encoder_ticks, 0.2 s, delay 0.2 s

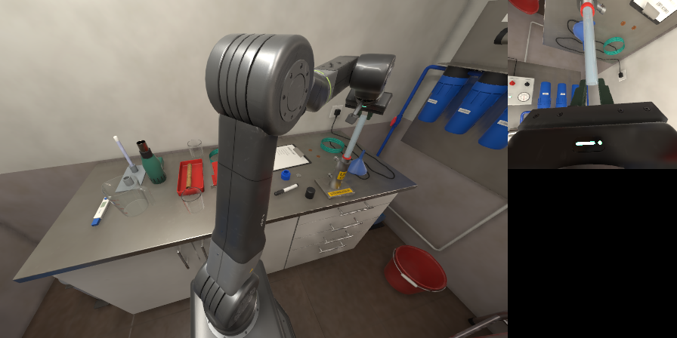R joints 56 22 65 -1 46 2, 365 -568 373, 40 -61 -69, 84 55 0, 22. Torso joints 459. Base. Camera -88 -26 610, 74 -21 -64, -28 -96 0
2680,2299,2786,2033,2576,2065,22,459,0,0,2048

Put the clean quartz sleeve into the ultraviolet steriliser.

2679,2318,2891,2029,2454,2071,18,459,0,0,2048
